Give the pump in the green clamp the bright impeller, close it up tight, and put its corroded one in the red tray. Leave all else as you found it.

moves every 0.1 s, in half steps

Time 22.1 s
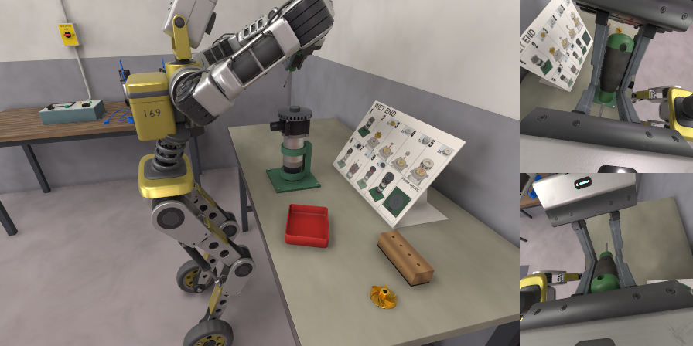C530 R529541513478574564595500532033e523506409 L529545514523571433405500468038e462535589

hold
hold
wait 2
R505480485 L495480518
R512460464498502501500 L488460536
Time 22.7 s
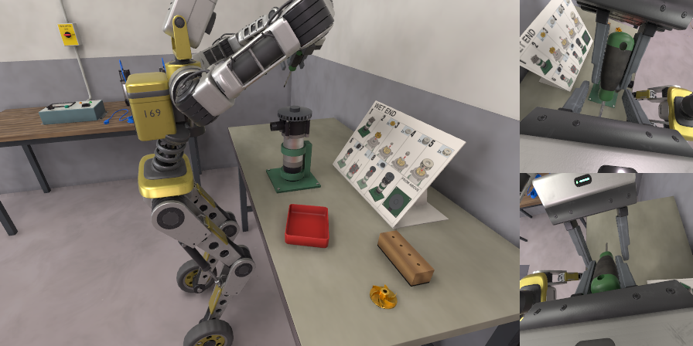C530 R530539512478574564595500532033e522505408 L529544516523571433405500468060e461535589

R516452437493512507500 L485454543501498502500
R521456418484524515500e472478454 L485460536502496506497
R522474405473540525500e463472455 L491478515507488515500
R520492399463554531500 L496502491511478524500
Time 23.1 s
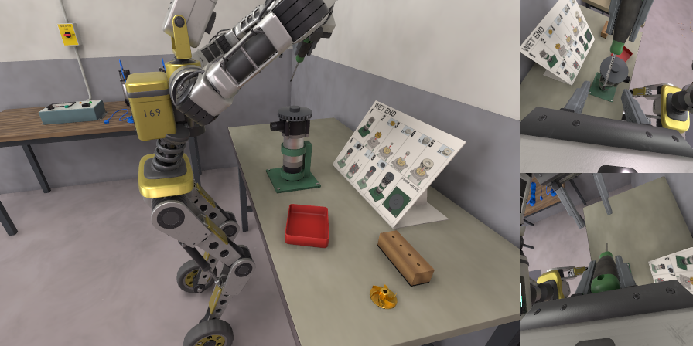C530 R534531495481579559598514514033e517501398 L526536523522573436407496463057e459531589

R520504394460564533500 L503528460517466537500e526460474
R520508392460568531500 L506544439524454544500
R519508390460570526500e472494461 L505550430527444545500
R520508392460574523500e483508463 L504552428529440541500
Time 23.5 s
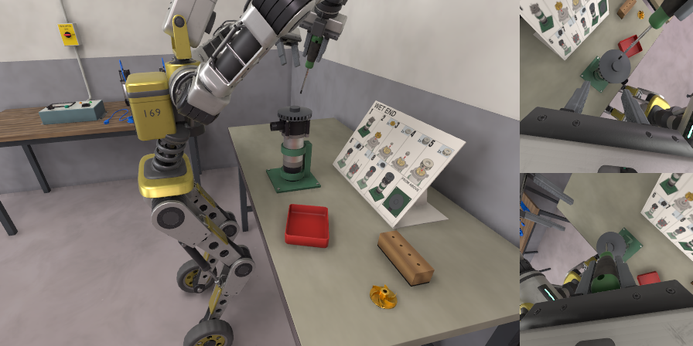C530 R538532472486590542586532460033e509498389 L526544511515588455429478433057e467521581

R519508393461576521500e489516462 L505552430529436538500
R520508392463578517500e492520462 L507552429532434534500
R520506392464578511500e486514464 L506550432533434529500
R520504392467580507500e484512468 L505546435531438523500
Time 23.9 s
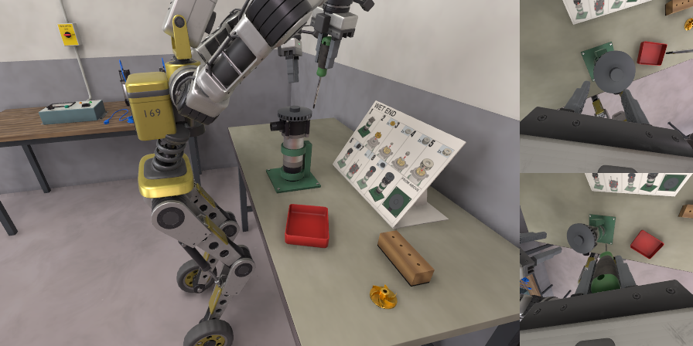C530 R543533448493597522544523413033e507502380 L528555496506598484475485404057e480510561

R520504394469580503500e482512469 L504536447526448514500
R518504398469574501500e483510473 L502526463520462509500
R514504419476560499500e490514478 L500514481510480505500
R511502443483544496500e496514483
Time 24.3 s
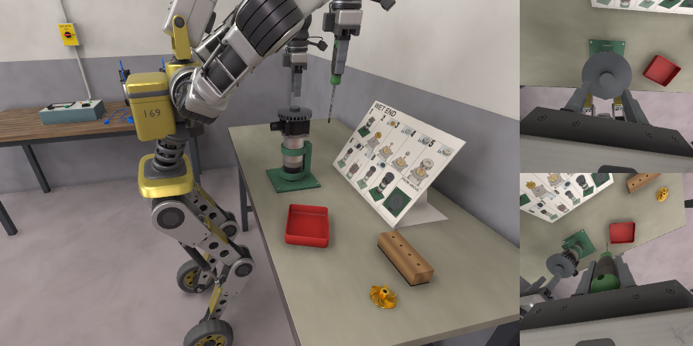C530 R546534427499600504492504400033e503505374 L528561487500600500504500400057e485507545

R508502471491524497500
R502500492
hold
hold
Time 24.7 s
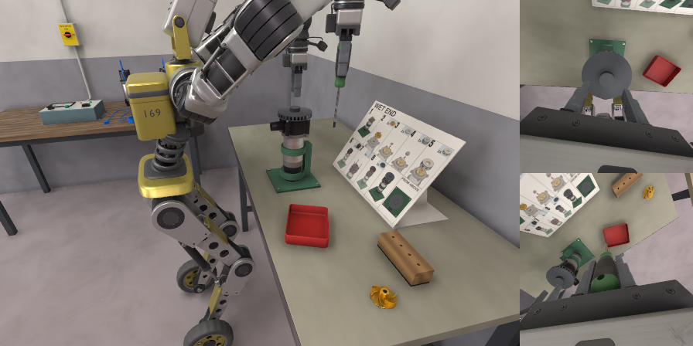C530 R547534424500600500481500402033e503506373 L528561487500600500504500400057e485507545

L499516498
L499536498
L499546498
L499546498
